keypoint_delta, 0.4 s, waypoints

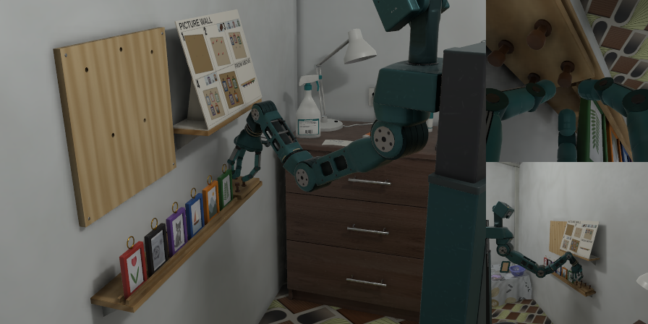R -39 638 1746, -32 94 -10, 19 -4 -98, 26, tips 0 -22 153, 19 11 152, -18 11 152. Base. Camera 1473, -1 32 95, 100 4 0

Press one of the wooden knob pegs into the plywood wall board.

R500509499498499507499499498t500500500i500500500m500500500 B500500500
